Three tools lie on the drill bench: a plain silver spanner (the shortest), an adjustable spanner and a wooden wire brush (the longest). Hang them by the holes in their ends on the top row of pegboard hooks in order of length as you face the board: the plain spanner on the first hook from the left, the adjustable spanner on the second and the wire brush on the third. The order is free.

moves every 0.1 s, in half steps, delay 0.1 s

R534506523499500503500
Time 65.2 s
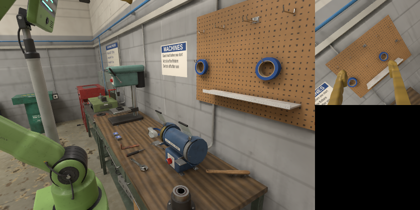C515 R476442441593514533525542413096e324515386

R522512525499498503500e491518478
R500524527501496506500e497522450
R494536532500494509500e512520427
R496546540499492512500e528514414
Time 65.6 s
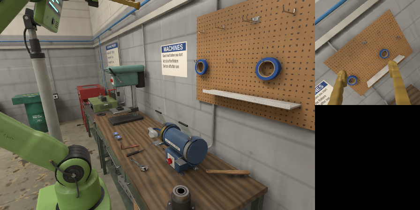C515 R481446447592518535525543413096e326514382

R505554549498492514500e535510419
R516560557498492517500e538506426
R527568569497490520500
R521572570497490520500
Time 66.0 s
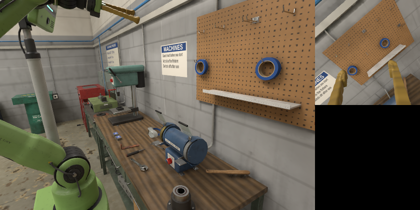C515 R480458457588527540526544414096e336513368

R500576565497492520500
R489578566497492520500
R489580571497492520500
R492582576497492520500
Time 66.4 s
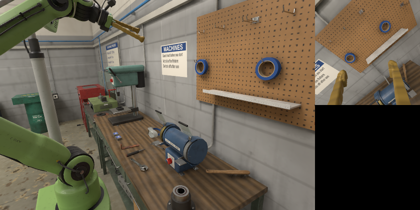C515 R481475472581539544524546414096e349511356

R498582580497496520500
R507584584495498521500
R511586587495498521500
R496582579496500518500
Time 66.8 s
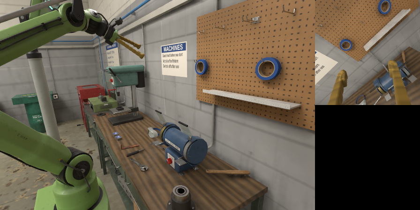C515 R480492488574551544520546413096e363505353

R486580573495502516500
R485578571495504516460
R484578574497506515460
R484580574497506515460
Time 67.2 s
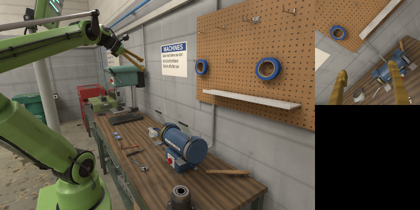C515 R478510505570560540512545411093e377499355

R486580573497508515460
R486580573495508516465
R486580573494510514500
R485580571496510513500
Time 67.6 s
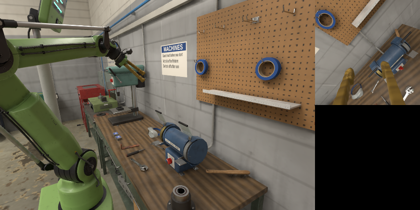C515 R476528521566568533501543410059e389492364

R479580569497512513500
R469576561497512513500
R461574556496512513500
R471578562496512513500
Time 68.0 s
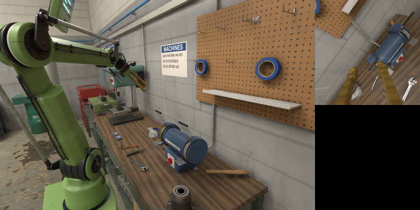C515 R475546536562574525489540409046e398485379

R492586572496512513500
R500590574494512514500
R499590572494512514500
R493586569496514513500
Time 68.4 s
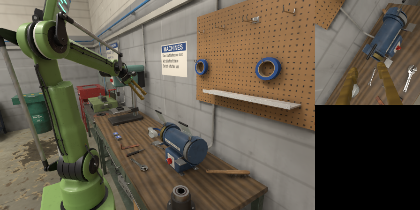C515 R473565552558580516477535409046e403479403

R483582558496514513500
R480582553496514513500
R496590563496514513500
R506592564494514514500
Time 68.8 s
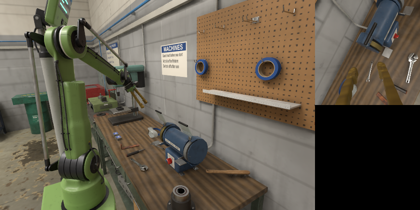C515 R471583565552585508465529411046e408479427

R503592559494514514500
R496590554496514513500
R504592552496514513500
R513596552496514513500
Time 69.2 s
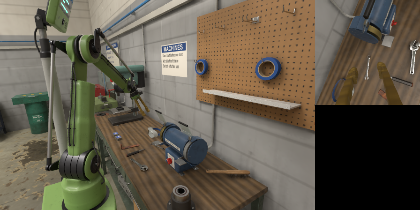C515 R472604578544590499453522415046e413484452

R513596547496516513500
R517596545495516512500
R523598540493516513500
R527598535494514514500
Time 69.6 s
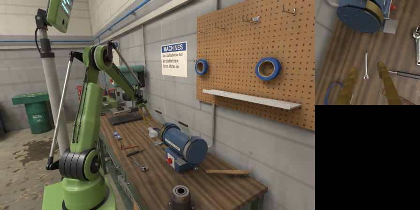C515 R476625588535593490442514420046e420493474

R532598531496516513500
R537598524497516511500
R542600516497516511500
R540596508496514509500
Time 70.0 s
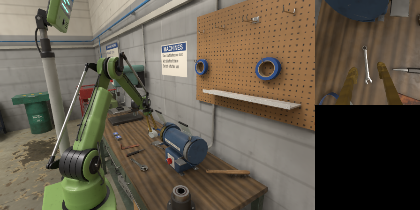C515 R484647595525595483432505427046e429507493

R532576501496510506500
R520552499499506503500
R507522496
R501504497
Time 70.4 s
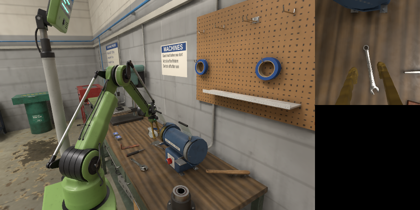C515 R490662595520596480427501432046e437518503

hold
hold
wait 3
R497496499
hold
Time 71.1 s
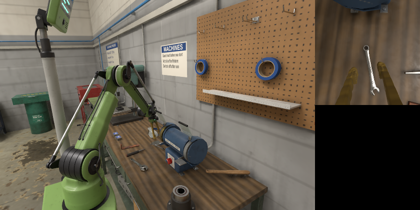C515 R490662595520596480427501432046e437518503

hold
hold
R498528496502500504482
R499560494505502506500
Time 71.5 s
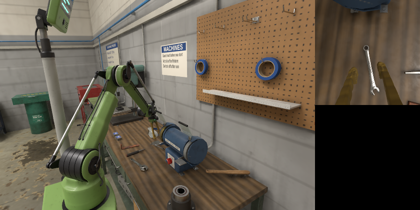C515 R490662595519596480427501432046e437518503

R502574495508502507500
R498568496506500508500
R496552497505500504500
R497536499
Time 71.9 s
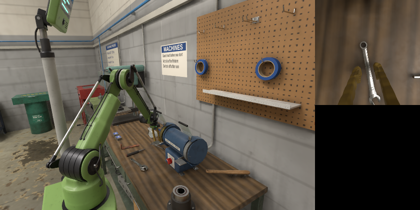C515 R491677594514598484427500432028e441524507

R499522498
R497514499
R498508501
R497502499
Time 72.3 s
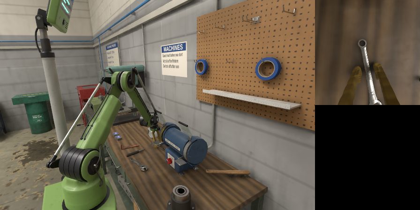C515 R491682594514598485426500432028e442527509

hold
hold
R497500499500500500490
R497500499500500500490
R497500499500500500490
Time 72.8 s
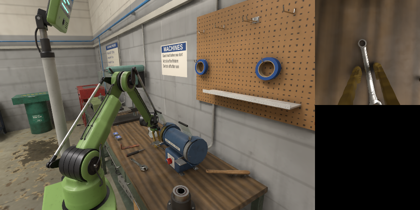C515 R491682594514598485426500432028e442527509

hold
R500500500500500500478
hold
hold
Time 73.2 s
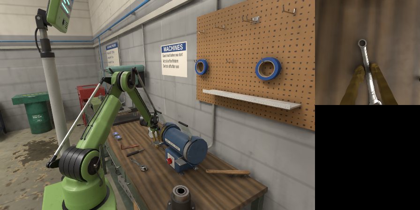C515 R491682594514598485426500432012e442527509

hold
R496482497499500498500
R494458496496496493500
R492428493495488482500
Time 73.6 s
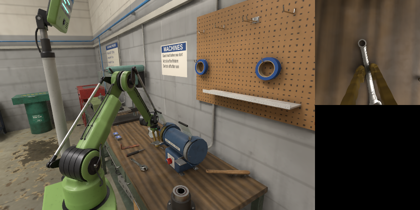C515 R491680594515598484427500432011e442527509

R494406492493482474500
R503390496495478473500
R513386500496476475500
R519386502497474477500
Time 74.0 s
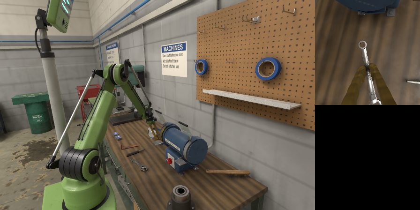C515 R491660593533593484437509423000e434516502

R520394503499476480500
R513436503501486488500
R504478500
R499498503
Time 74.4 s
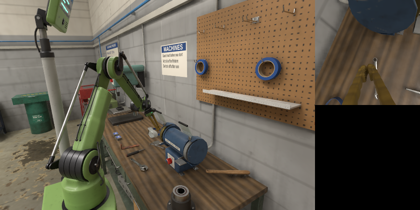C515 R494643593544589489449515415000e429506492

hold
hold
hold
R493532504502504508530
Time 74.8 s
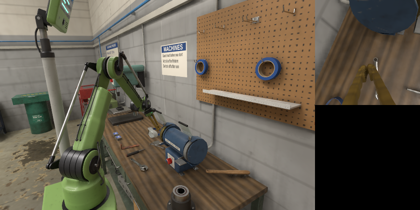C515 R494643594545589489449515415000e429506492

R486566507501508515500
R488582508501510520500
R491580505501510520500
R493578499502508521500
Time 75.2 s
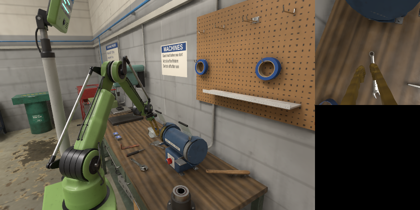C515 R493657595534593487443510418016e432512498

R493580504502508521500
R493580504501510520500
R494576501502510517500
R496556500502506512500
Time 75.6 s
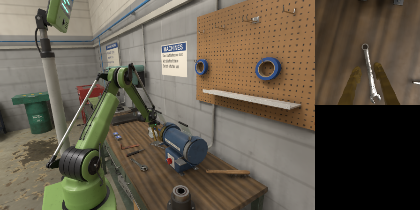C515 R492674596520597486437502422030e438522506

R496534497
R496522500
R497516499
R499508498
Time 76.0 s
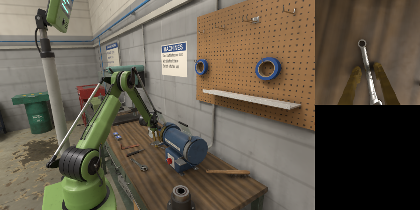C515 R491682596516598487436500423030e442527509

hold
hold
R499502498500500500490
R499500498500500500490
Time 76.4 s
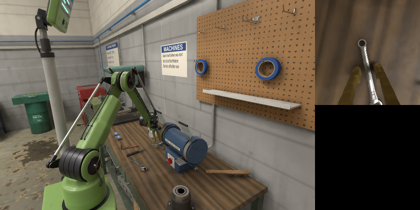C515 R491682596516598487436500423030e442528510

R499500498499500498490
hold
R499500498500500500475
R500500500
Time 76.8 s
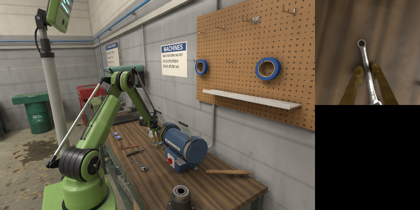C515 R491682596516598487436500423020e442527510

hold
R500500500499500498500
hold
hold
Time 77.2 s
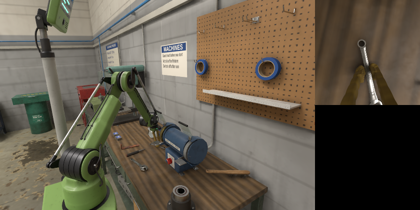C515 R491682596516598487436500423012e442528510

R496482497499498498500
R495458496499496494500
R495424491496490484500
R496398488494484476500
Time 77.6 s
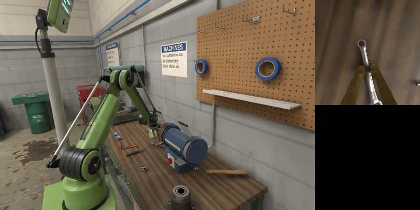C515 R491676595519597486437501422011e440525508

R503386492495478473500
R511384495498476474500
R515386499499478476500
R518386500498478479500
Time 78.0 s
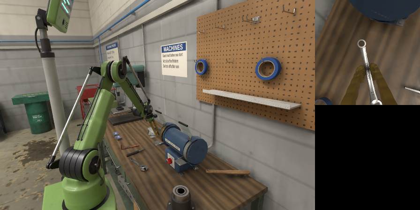C515 R493653594538592488452509413011e432512498

R521386501500478482500
R521386502501478484500
R523386502501478484500
R524388503499480485500
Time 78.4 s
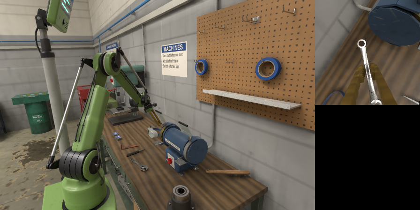C515 R497629594550586495467514407011e427501486

R526388502499480485500
R525388501500482487500
R524388499500482487500
R525390501500482487500
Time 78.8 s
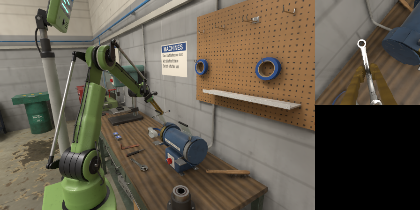C515 R503605595558581502482515403011e424493473

R527390500501482488500
R529388499499482489500
R529388496499482489500
R528390497501484488500
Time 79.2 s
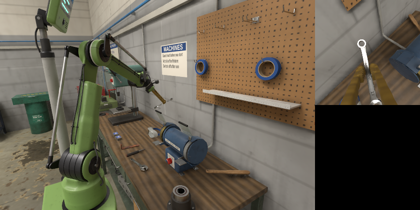C515 R509582595563577509496515401011e421488462

R527390495501484488500
R529388494499484489500
R529390494499486489500
R528392493499486489500
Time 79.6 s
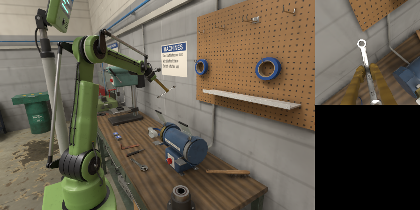C515 R516559594566573516509514401011e419484453

R527390491499486489500
R529388490499486489500
R530390489499488489500
R529392490499488489500
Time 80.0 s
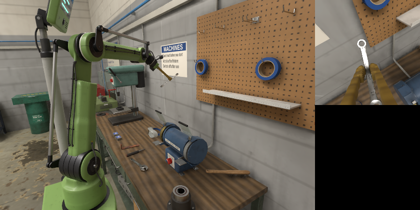C515 R523536592569569522519512403011e418483446

R528392488499488489500
R528392485501488488500
R530392484501488488500
R529390483499490489500
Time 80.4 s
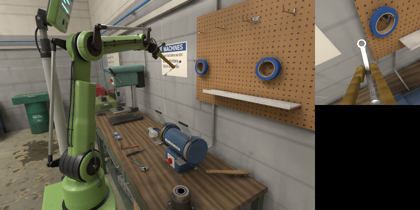C515 R529513590571565527529509405011e418482443

R530392480499490489500
R531394482499490489500
R532392479499492489500
R531394477499492489500
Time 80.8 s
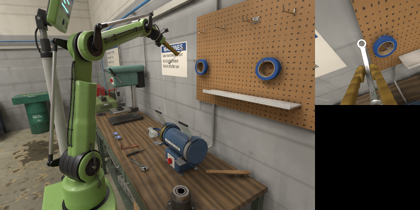C515 R536490586573561532536506407011e419482442

R531396477499492489500
R535396475499494489500
R541398479500496491500
R548406484500496491500
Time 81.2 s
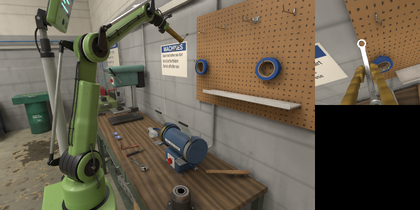C515 R544468581574557535541502409011e424483446

R544434493
R535462502501498493500
R517484507500500496500
hold
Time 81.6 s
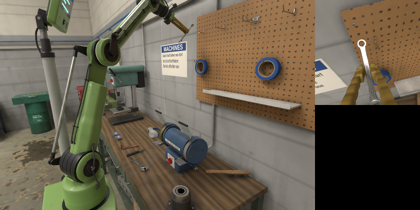C515 R553455581575555536543500410011e433488457

hold
hold
hold
hold
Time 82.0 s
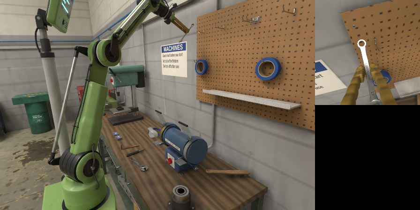C515 R553455581576555536543500410011e433489458

hold
R495498498
R495498498
hold
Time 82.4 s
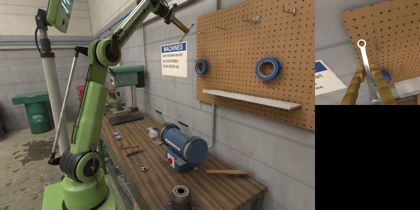C515 R553456581576555536543500410011e433489458

hold
R500504487
R505510475
R509514464
R513518464
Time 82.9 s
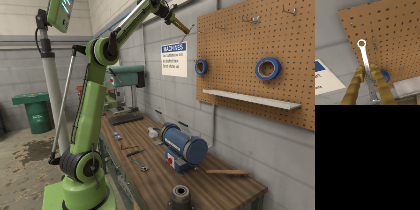C515 R554457578576554536543500410011e431487454

R517522467499500503500
R517520471
R514516484
R509510495
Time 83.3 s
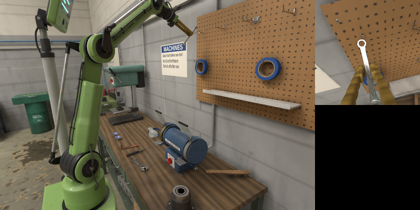C515 R558462572575555536543500410011e429484447

hold
hold
hold
hold
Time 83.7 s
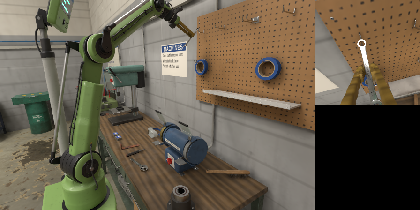C515 R560464571575556536543500410011e429484446

R501498502
R505500504498500501500
R504502507
R502506504
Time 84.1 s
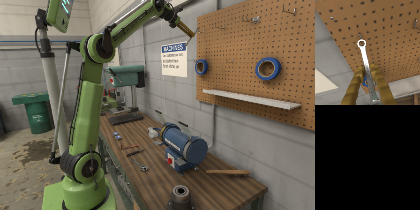C515 R561464572575556536543500410011e430485447

R501508502
R503510501
R506514504
R505514504
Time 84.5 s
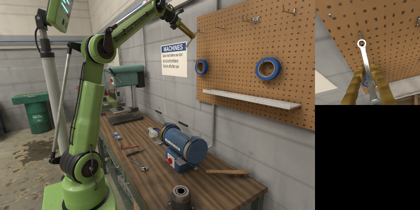C515 R562466573575556535543500410011e430485448

R502510504
R501506502
R503504501502502495500
R502502499506500490500
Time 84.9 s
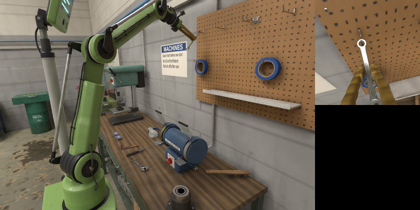C515 R564469574575556535543500410011e430485448

R501504502508500485500
R504504503509500482500
R505506504508500480500
R505504504509500482500
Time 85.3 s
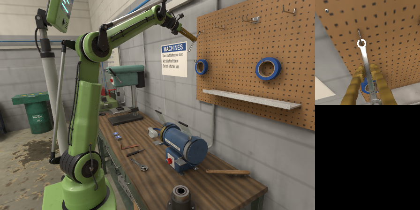C515 R565471574580546538543500410011e426483442

R505504502509500482500
R506504504509500482500
R509504504509500482500
R509502504509500482500
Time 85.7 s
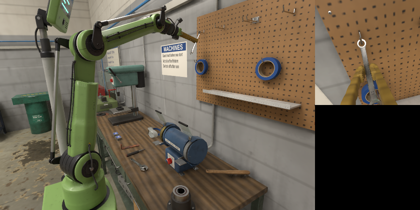C515 R567473575586532541543500410011e422481438

R509502504507500483500
R509502504507500483500
R509500504509500482500
R509500504509502482500
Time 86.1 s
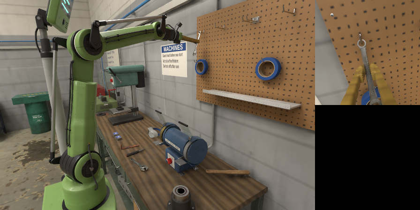C515 R570474577589518542543500410011e421481436

R510500506507502483500
R508500507508500485500
R509502504508500485500
R509502504508500485500
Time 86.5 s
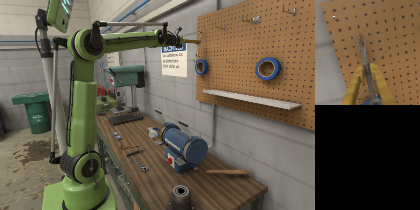C515 R573474578591505542542500409011e422481437

R507502505506500486500
R504500503503500489500
hold
hold
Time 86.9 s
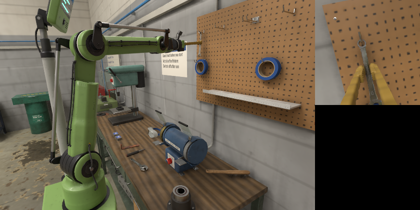C515 R575475579590493542542500409011e423481438

R496498500
hold
R496498500500498500535
hold
R496498497500500500500
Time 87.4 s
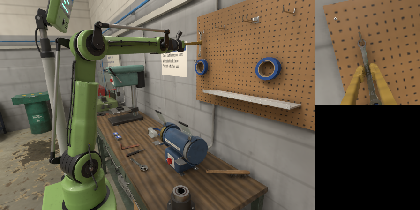C515 R575475579590493543543500410011e423481438

hold
hold
hold
hold
